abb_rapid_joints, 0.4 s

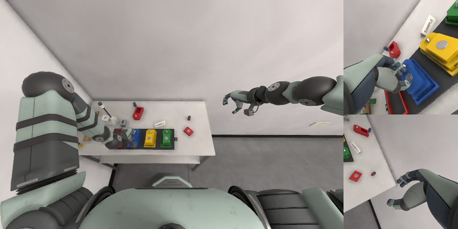R joints 169 48 6 126 24 -7 -53, 450 -271 1131, 0 1 -100, 91 42 0, 43, tips 13 11 104, 20 67 106, 6 67 105, -8 34 55. L joints 112 19 -4 125 -13 48 -28, 410 250 880, 0 0 -100, -100 1 0, 20, tips 13 -23 104, 20 -56 105, 5 -56 105, -8 -34 55. Torso joints 834. Base. Head 0 56. Camera 125 -1 1555, 56 0 -83, 0 -100 0
T_ROB_R: MoveAbsJ [168.7,48.0,5.7,126.3,23.6,-7.2,-53.3], vmax, fine, tool0;
T_ROB_R: g_MoveTo 43.4;
T_ROB_R: Set_thumb [12.9,11.0,104.3];
T_ROB_R: Set_index [20.0,67.2,105.6];
T_ROB_R: Set_middle [5.6,66.9,105.1];
T_ROB_R: Set_ring [-8.1,33.5,55.5];
T_ROB_L: MoveAbsJ [112.5,19.0,-3.9,125.0,-13.4,48.0,-28.0], vmax, fine, tool0;
T_ROB_L: g_MoveTo 20.1;
T_ROB_L: Set_thumb [12.7,-23.1,104.3];
T_ROB_L: Set_index [20.2,-55.7,105.1];
T_ROB_L: Set_middle [5.4,-55.9,105.3];
T_ROB_L: Set_ring [-8.5,-33.9,55.2];
Set_torso [834.0];
Set_base [0.0,0.0,0.0];
Set_head [-0.1,56.0];

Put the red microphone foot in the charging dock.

T_ROB_R: MoveAbsJ [168.8,48.1,5.6,126.3,23.5,-7.2,-53.4], vmax, fine, tool0;
T_ROB_R: g_MoveTo 43.7;
T_ROB_R: Set_thumb [13.1,10.9,104.2];
T_ROB_R: Set_index [20.1,67.4,105.6];
T_ROB_R: Set_middle [5.5,66.9,105.1];
T_ROB_R: Set_ring [-8.1,33.5,55.6];
T_ROB_L: MoveAbsJ [117.6,14.7,2.2,126.8,6.0,46.6,-4.6], vmax, fine, tool0;
T_ROB_L: g_MoveTo 36.3;
T_ROB_L: Set_thumb [12.6,-13.5,104.3];
T_ROB_L: Set_index [20.2,-65.3,105.1];
T_ROB_L: Set_middle [5.4,-65.4,105.3];
T_ROB_L: Set_ring [-8.4,-33.9,55.3];
Set_base [0.0,-0.1,0.0];
